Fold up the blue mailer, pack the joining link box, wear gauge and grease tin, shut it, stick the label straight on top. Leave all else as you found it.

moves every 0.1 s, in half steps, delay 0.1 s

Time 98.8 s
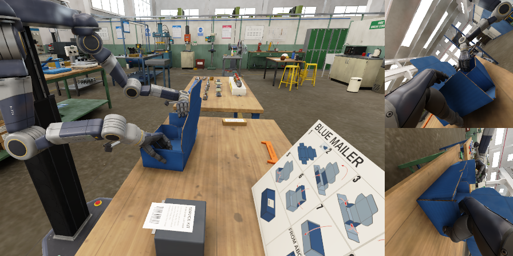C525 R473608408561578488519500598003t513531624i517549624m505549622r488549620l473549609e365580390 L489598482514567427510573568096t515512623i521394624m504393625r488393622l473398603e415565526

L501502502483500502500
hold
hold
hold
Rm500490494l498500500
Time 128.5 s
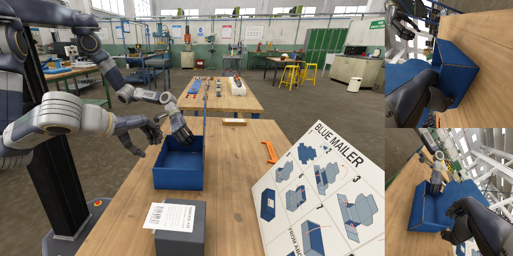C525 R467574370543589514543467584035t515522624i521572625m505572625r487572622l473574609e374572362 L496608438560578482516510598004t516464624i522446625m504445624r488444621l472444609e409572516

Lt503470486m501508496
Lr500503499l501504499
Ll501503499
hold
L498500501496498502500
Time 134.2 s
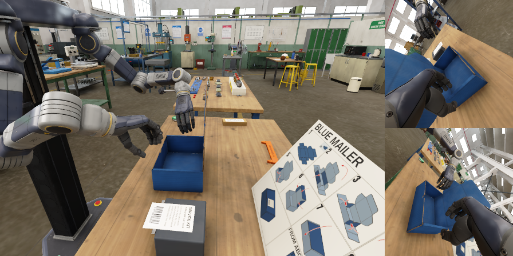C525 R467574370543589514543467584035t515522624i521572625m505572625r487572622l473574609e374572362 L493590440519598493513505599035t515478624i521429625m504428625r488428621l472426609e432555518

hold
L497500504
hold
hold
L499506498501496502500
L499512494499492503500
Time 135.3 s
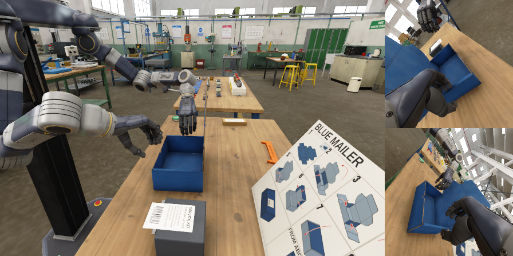C525 R467574370543589514543467584035t515522624i521572625m505572625r487572622l473574609e374572362 L493594442506600496508503600035t515478624i521429625m504428625r488428621l472426609e434553516

L499514503i500499500
L499518503i500498501
L499522503
hold
L498522505i500496502
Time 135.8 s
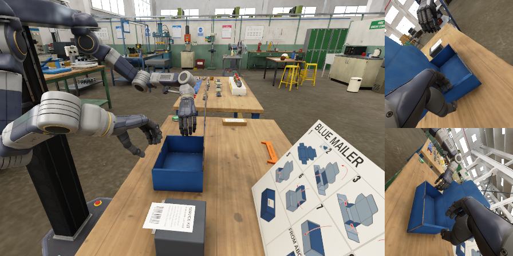C525 R467573370543589514543467584035t515522624i521572625m505572625r487572622l473574609e374572362 L493594442507600494508505600034t515478624i521431624m504428625r488428621l472426609e434554515

hold
Li500495502
L498520505t500504500i500490501m500495500r500495500l500496500
L498504505t500513500i500479501m500487500r500487500l500487500
L498484505t500520500i500467499m500480500r500482501l500482498e506490511
L488460507t500521500i500468497m500480500r500481500l501483496
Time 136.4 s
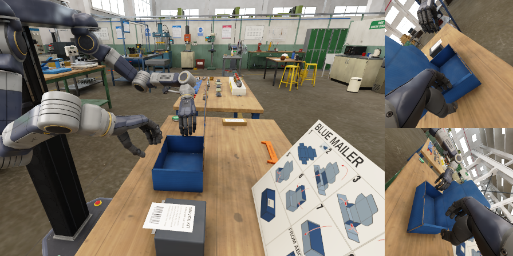C525 R467574371543589514543467584035t515522624i521572625m505572625r487572622l473574609e374572362 L493594443506600495508504600054t515487624i521417626m504419625r488419622l472416610e434553516

L476440518i500490499r500487500
L457450535t500506500i500503501l500495498
L448466551500498500500i500507502
L454484557500496500500
L464496559500494500500
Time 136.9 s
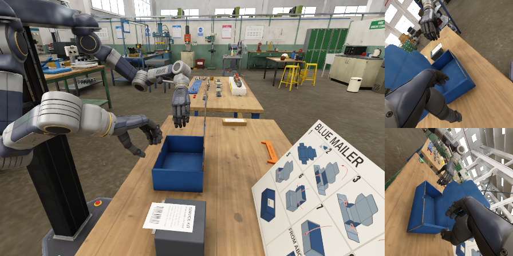C525 R467573370543589514543467584035t515522624i521572625m505572625r487572622l473574609e374572362 L484583451507600496507503600087t515504624i521402626m504403625r488402622l472402606e427557525

L468502558499492503500
L471502559499488503500e455518529
L472500561501484502500
L475502562501482502500
L476504564501478502500
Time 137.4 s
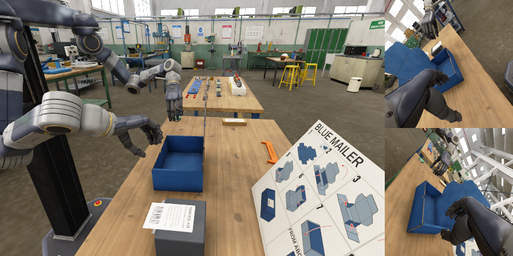C525 R467573370543589514543467584035t515522624i521572625m505572625r487572622l473574609e374572362 L476583467507600497495504600086t515504625i521403626m504403625r488402622l472402606e413563532

L479506566501474502500
L482506567499470503500
L485508568499466503500
L489510568501464502500
L491512567501464502500e451518493
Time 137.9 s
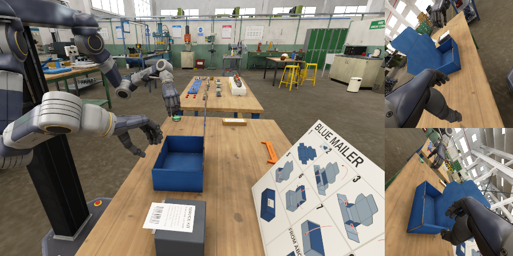C525 R467574370543589514543467584035t515522624i521572625m505572625r487572622l473574609e374572362 L472585483506600497471504596086t515504625i521403626m504403625r488402622l472402606e400569533

L493512563501464502500
L497512561501462502500
L498514558499462503500
L499514557499462503500
L502514554501462502500
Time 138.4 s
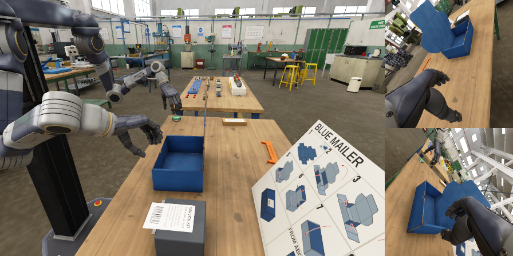C525 R467573371543589514543467584035t515522624i521572625m505572625r487572622l473574609e374572362 L471589501505600499439504580086t515504625i521403626m504403625r488402622l472402606e387574528

L502516554501462502500
L504518553501462502500
L506518553499462503500
L506518553499462503500
L506518553501462502500
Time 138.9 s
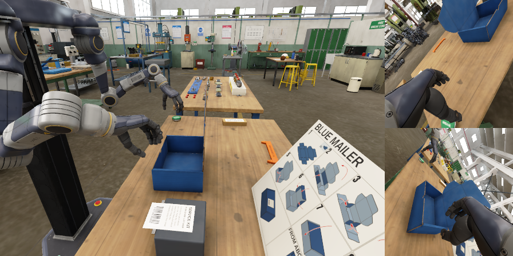C525 R467574370543589514543467584035t515522624i521572625m505572625r487572622l473574609e374572362 L472593515503600499415503553086t515504625i521403626m504403625r488402622l472402606e382577521

L508520552501464502500
L511522553501464502500
L511524553501462502500e497498504
L512522551501464502500e498498505
L507512533501478502500
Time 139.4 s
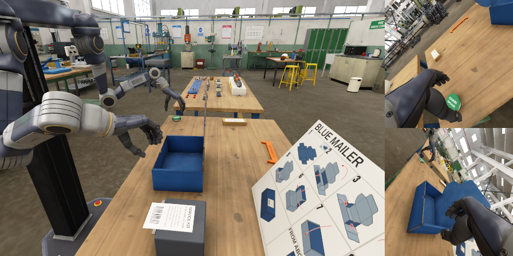C525 R467574370543589514543467584035t515522624i521572625m505572625r487572622l473574609e374572362 L475600532500600500401500516086t515504625i521403626m504403625r488402622l472402606e381577519

hold
hold
hold
hold
hold
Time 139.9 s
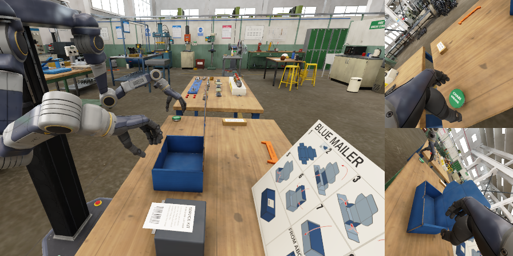C525 R467574370543589514543467584035t515522624i521572625m505572625r487572622l473574609e374572362 L476601534500600500401500510086t515504625i521403626m504403625r488402622l472402606e381577520

hold
L497498499
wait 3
L498518501
L499536503
L499540503
L499536503
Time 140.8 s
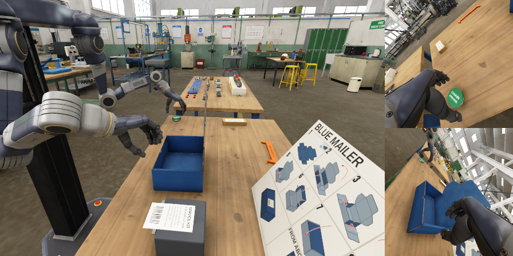C525 R467574371543589514543467584035t515522624i521572625m505572625r487572622l473574609e374572362 L476606534499600500401499510086t515504625i521403626m504403625r488402622l472402606e380578517

L498532501
L497526499
L497522499
L498518501
L498510501
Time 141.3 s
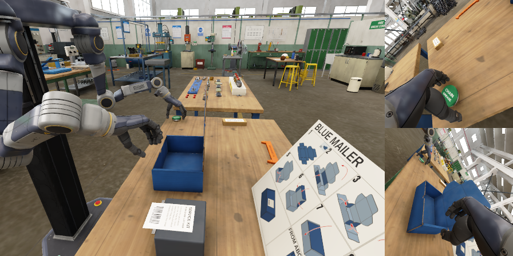C525 R467574370543589514543467584035t515522624i521572625m505572625r487572622l473574609e374572362 L476613534500600500401500510086t515504625i521403626m504403625r488402622l472402606e379578514

L498502501
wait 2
Lt500496500i500504500m500505500r500504500
hold
Lt500496500i500503500m500505500r500504500
Lt500496500i500503500m500505500r500504500
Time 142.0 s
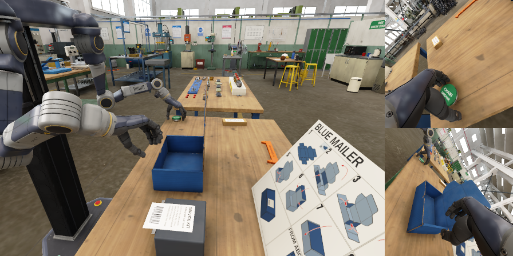C525 R467574370543589514543467584035t515522624i521572625m505572625r487572622l473574609e374572362 L476614534500600500401500510079t515500625i521406626m504406625r488405622l472402606e379578514

Lt500496500i500503500m500505500r500504500
Lt500496500i500503500m500505500r500504500l500497499
Lt500496500i500503500m500505500r500504500
Lt500496500i500503500m500505500r500505500
Lt500496500i500503500m500505500r500505500
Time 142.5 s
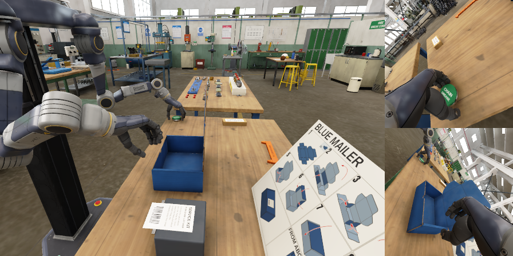C525 R467574370543589514543467584035t515522624i521572625m505572625r487572622l473574609e374572362 L476614534500600500401500510068t515495625i521410626m504414625r488411622l472400605e379578514

Lt500497500i500503500m500505500r500505500
Lt500497500i500503500m500505500r500505500
Lt500497500i500504500m500505500r500505500
Lt500496500m500505500r500505500
Li500504500m500501500r500505500
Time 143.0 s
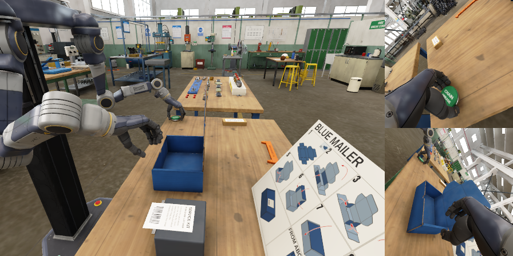C525 R467574371543589514543467584035t515522624i521572625m505572625r487572622l473574609e374572362 L476614534500600500401500510057t515490625i521415626m504421626r488419622l472401605e379578514

Lt500501500i500504500r500505500
Li500504500r500505500
Li500505500r500505500
Li500505500r500505500
Li500506500r500506500
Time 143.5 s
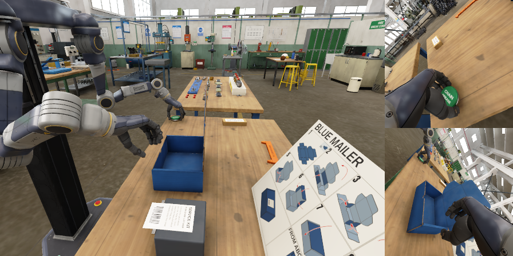C525 R467574371543589514543467584035t515522624i521572625m505572625r487572622l473574609e374572362 L476614534500600500401500510054t515491625i521422626m504422626r488427622l472401605e379578514

Li500506500r500501500
Li500506500
Li500502500m500501500r500501499l500501500
Lt500490499i500505498m500503499
Lt501482499i500508498m500505499r500502499l500502501
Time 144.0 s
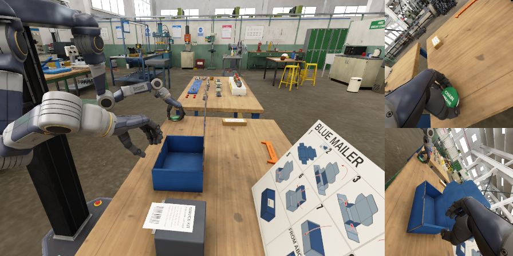C525 R467574370543589514543467584035t515522624i521572625m505572625r487572622l473574609e374572362 L476614534500600500401500510052t515492625i521428626m504422626r488430622l472401605e379578514

Lt501478498i500511498m500505499l500502501
Li500511498r500503500
Lt500479497i500514497m500507499
Lr500503499
Lr500504499l500501500
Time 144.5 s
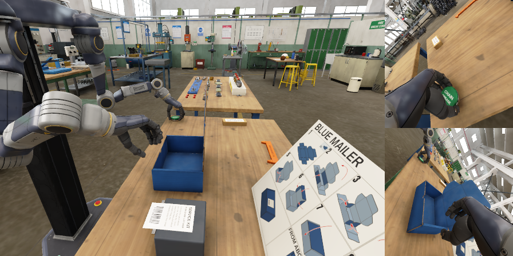C525 R467574371543589514543467584035t515522624i521572625m505572625r487572622l473574609e374572362 L476615534500600500401500510047t516489625i521428626m504424625r487430622l473406607e379578514

Li499513497
Ll500505502
R487498489501508502500 L498492501m501506498l500506502
R468498467505522504500 L498482501
R456496453509532504500 L499462498l500501500
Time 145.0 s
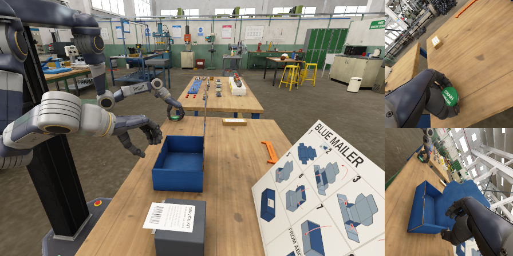C525 R466573369543590512547467582035t515522624i521572625m505572625r487572622l473574609e372573364 L476614535500600500401499510047t516489625i521429626m504425625r487431621l472412609e379578514

R453494448509536504500 L499444494l500501500
R454496450508536507500 L498424483
R457496451508534507500 L495410466e512492530
R458496452507534505500 L494420451e511494524
R455496452507534505500 L490446440498498501500e506500503
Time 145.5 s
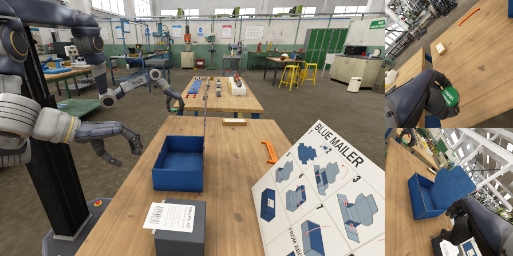C525 R455573356541591506570464562035t515522624i521572625m505572625r487572622l473574609e366576372 L476597531500600501401500510047t516489624i521429626m504425625r487431621l472413609e381577519

R454496450508536507500 L486468428e500504484
R453496448508536507500 L483476418500496500500e496508472
R455496447508536507500 L479480407500494500500e492508465
R455496447508536507500 L475484400500492500500e492508465
R456496449507536505500 L473486396500492500500
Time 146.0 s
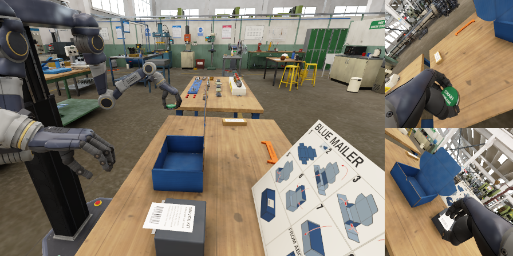C525 R442572340537593500589465528035t515522624i521572625m505572625r487572622l473574609e363578379 L471587507500600500400500506047t516489624i521429626m504425625r487431621l472413609e381579512

R456496453507534505500 L474488394500492500500
R463496461505528504500 L474490394500490500500
R473496471504520503500 L474492394498490501500
R485498485504512503500 L472494395498492501500
R494498494 L472494395501492502500
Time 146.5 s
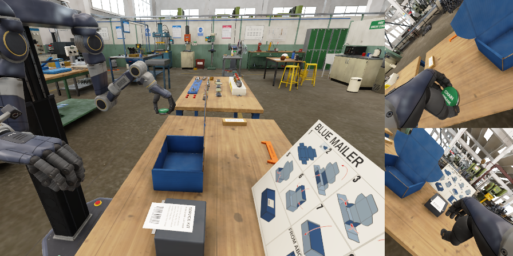C525 R433571330533594496594467504035t515522624i521572625m505572625r487572622l473574609e362578380 L465585480500600500400500498047t516489624i521429626m504425625r487431621l472413609e383579510

R497498499 L475496395501490502500
L476498394498492501500e600476495
L474498394498492501500e594474471
L475496395498492501500e587472450
L475496395500494500500e575472434
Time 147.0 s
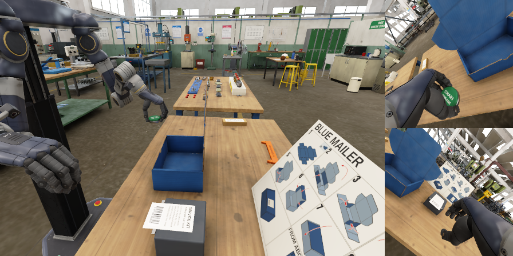C525 R432571329532595496595468501035t515522624i521572625m505572625r487572622l473574609e362578380 L459584451500600501401500490047t516489624i521429626m504425625r487431621l472413609e406574510

L475498395500494500500e562470422
L475498395498492501500e549468414
L477498396497492499500e537466409
L475498395499494498500e524464407
L476498397500494500500e514462405
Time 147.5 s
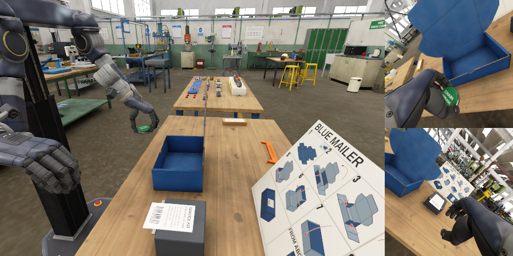C525 R432571329532595496595468501035t515522624i521572625m505572625r487572622l473574609e362578380 L452584419500600500402500482047t516489624i521429626m504425625r487431621l472413609e424563483

L476498397498494501500e503458405
L476498397497494499500e494456405
L477498396499494498500e487452405
L477498396499494498500e477446403
L482498421498494501500
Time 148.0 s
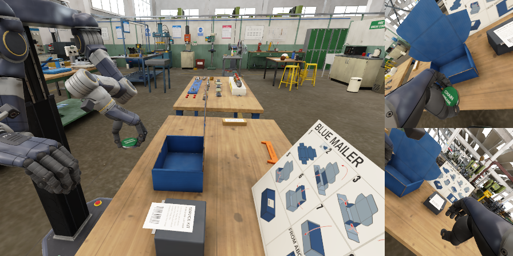C525 R432571329532595496595468501035t515522624i521572625m505572625r487572622l473574609e362578380 L447584393500600501403500476047t516489624i521429626m504425625r487431621l472413609e423553462

L490498465
L498498496
hold
hold
hold
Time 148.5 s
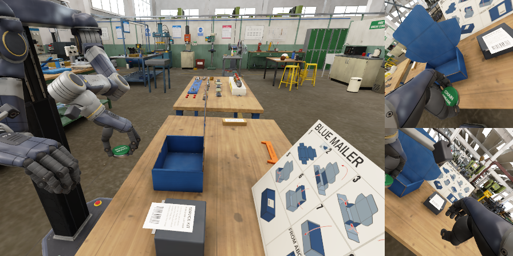C525 R432571329532595496595468501035t515522624i521572625m505572625r487572622l473574609e362578380 L444583382499600500404499474047t516489624i521429626m504425625r487431621l472413609e419547453

hold
R500498500 L499498503
L500498504
R499498503 Lt499478497i499513497r502503499
hold
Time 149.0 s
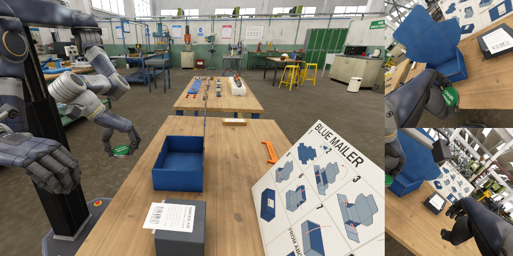C525 R432571329532595496595468501035t515522624i521572625m505572625r487572622l473574609e362578379 L445583383500600500404500474047t516489624i521429626m504425625r487431621l472413609e420548453

hold
hold
B505504496
B513511489
B522519480
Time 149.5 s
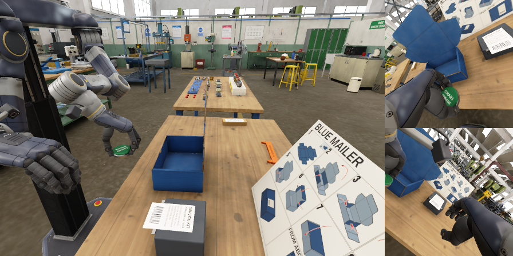C525 R432571328532595496595468501035t515522624i521572625m505572625r487572622l473574609e363578380 L445583382500600500403500474047t515489625i521429626m504425625r488430621l472413609e420548453

Lt500478497r500502500 B530526474
B538532468
B544537463
R500500500 B548539459
Lr501504499 B550541457
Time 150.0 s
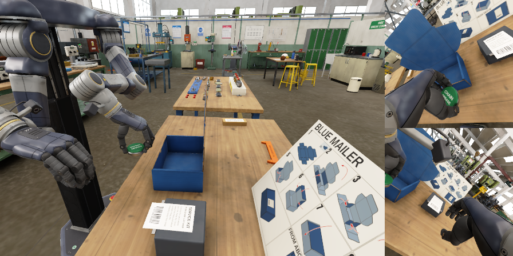C525 R439571333532595493594468491035t515522624i521572625m505572625r487572622l473574609e375578391 L457583386500600500401500484047t515489624i521429626m504425625r488430622l472413609e440548458

B550541457
B548540458
B545537461
B540533465
Lt501478497r500503499 B533528471
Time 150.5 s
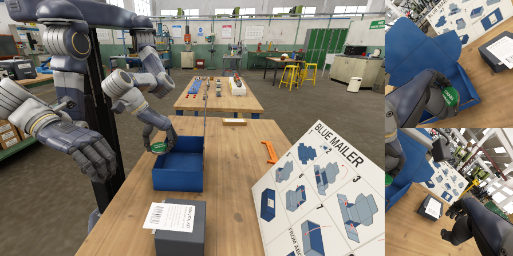C525 R450571338530595487591468475035t515522624i521572625m505572625r487572622l473574609e398578407 L477584387499600500400499502047t515489624i521429626m504425625r488430622l472413609e474547461

B525522478
B517514485
L495498503 B508506493
hold
hold
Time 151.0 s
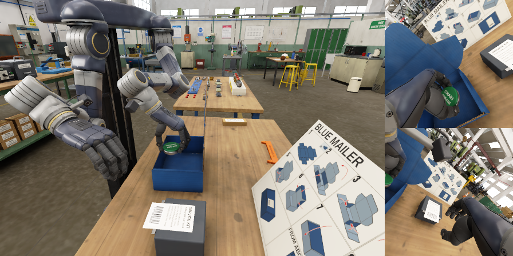C525 R454571340529595486590468469035t515522624i521572625m505572625r487572622l473574609e405578411 L484583386499600500400499508047t516489625i521429626m504425625r488430621l472413609e483548461

hold
hold
hold
hold
hold
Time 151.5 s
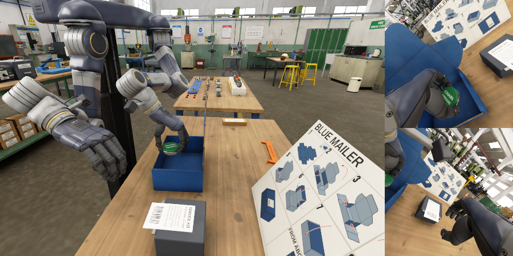C525 R454571339529595486590468470035t515522624i521572625m505572625r487572622l473574609e405578411 L484584386499600500400499508047t516489625i521429626m504425625r488430621l472413609e484548461

hold
hold
L516538505
L532576505t502478497m500506498
L531586506
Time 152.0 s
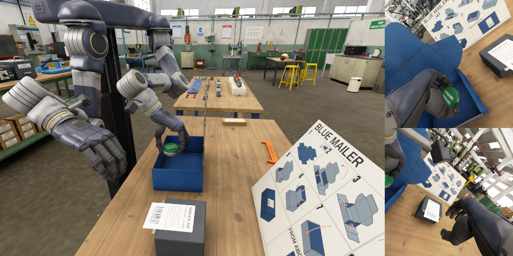C525 R453571339529595486590468469035t515522624i521572625m505572625r487572622l473574609e405578411 L485587386500600500400500508047t516489625i521429626m504425625r488430621l472413609e484549462

L518578504
L506570503
L499560503
L497548504
L499536503
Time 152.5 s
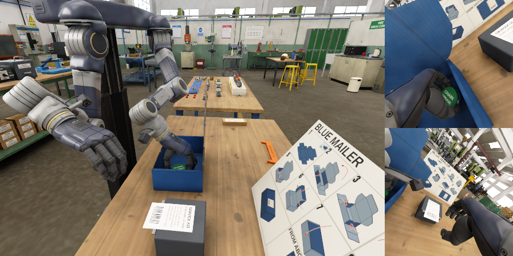C525 R454571339529595486590468469035t515522624i521572625m505572625r487572622l473574609e405578411 L489608386500600501400499508047t517489625i521429626m504425625r488431621l472413609e482554465

L499524503
L499516503
hold
hold
L499504503t499478497r501502500
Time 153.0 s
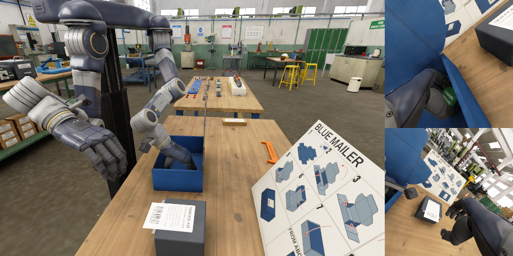C525 R454571340529595486590468470035t515522624i521572625m505572625r487572622l473574609e405578411 L489614386500600500400500508047t517489625i521429625m504425625r488431621l472413609e480555465

hold
Lt499484498i499509498m500504499r501501500
Lt500495500i500503500m500501500r500501500
Lt501501500i500499500m500499500r500499500l500499500
Lt501502500i500498500m500498500r500498500
Lt500503500i500497500m500497500r500497500l500496499
Lt500504500i500496500m500496500r500496500l500496499
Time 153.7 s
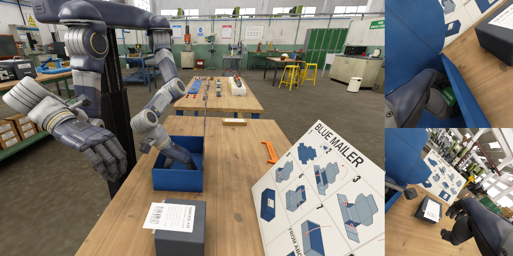C525 R454571339529595486590468469035t515522624i521572625m505572625r487572622l473574609e405578411 L489614386500600500400500508051t517492624i521428625m504424625r488429621l472412609e480555465

Lt499510500i500480500m500487501r500482500l500490496
Li500475499m500486501r500481500l500491496
Lt499503500i500476498m500490500l500495498
Lt499499500i500492499m500494500r499494500l500501501
Li500503501l500504502
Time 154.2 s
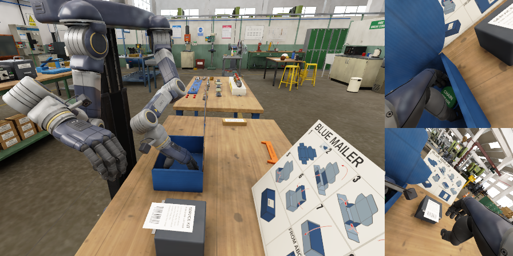C525 R454571339529595486590468469035t515522624i521572625m505572625r487572622l473574609e405578411 L489614386500600500400500508080t516500625i521401624m504410625r488409622l472401605e480555465

Li500507501m500496500l500504502
hold
Lm500497500
Li500501500
L499496503t500504500i500496500m500494500r500496500l500497498
L499484503m500493500
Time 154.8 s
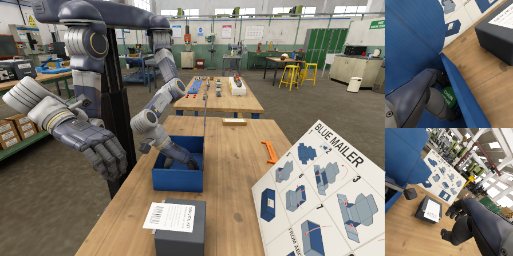C525 R454571339529595486590468469035t515522624i521572625m505572625r487572622l473574609e405578411 L489614387500600500400500508080t515500625i521406625m504405625r487406622l472406607e480555465

L499466503m500497500
L498442501m500501500
L494424501m500503500e519484492
L488414502499502498500
L485418506499504498500
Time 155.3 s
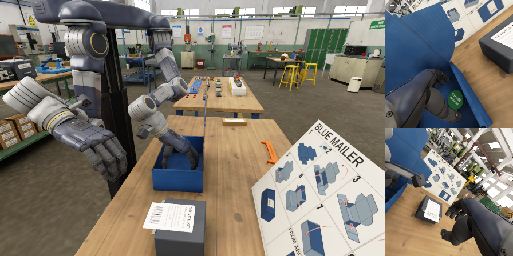C525 R454571339529595486590468469035t515522624i521572625m505572625r487572622l473574609e405578411 L489601386500600500400500508085t515503625i521403625m504403625r487403622l473406607e483553465

L484434513496510493500
L486454524492516489500
L488470532488524486500
L490476535486528483500
L491482537488532482500
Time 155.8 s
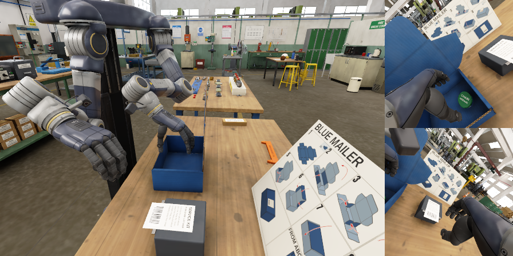C525 R454571339529595486590468470035t515522624i521572625m505572625r487572622l473574609e405578411 L485586391509599492403510522085t515503625i521403625m504404625r487403622l473406607e488555469

L492486539488532482500
L494488542489534483500e529528566
L495492549491534487500e529526573
L495496553495534491500
L496498559503534496500
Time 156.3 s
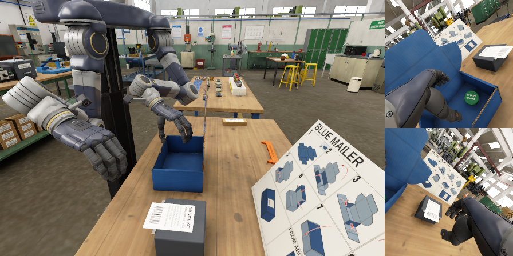C525 R454571339529595486590468469035t515522624i521572625m505572625r487572622l473574609e405578411 L484583402518596477417528549085t515503625i521403625m504404625r487403622l473406607e495564487

L499500564508534502500
L502504570513534507500e508520589
L504504573516534509500e509512586
L506504577518532513500e508504582
L508506578519530514500e511496578
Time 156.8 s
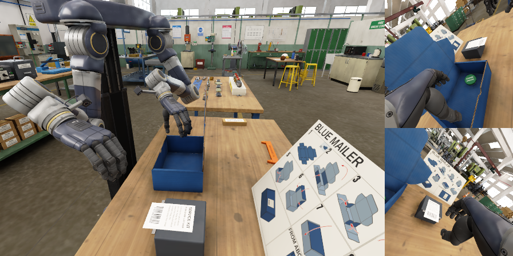C525 R454571339529595486590468470035t515522624i521572625m505572625r487572622l473574609e405578411 L484584422506599484439516578085t515503625i521403625m504404625r487403622l473406607e498570515

L509508579521530514500e515488578
L512508585521530514500e521478580
L515510590521530514500e526468586
L518512595520528512500e526458593
L520514599516526509500e519450601
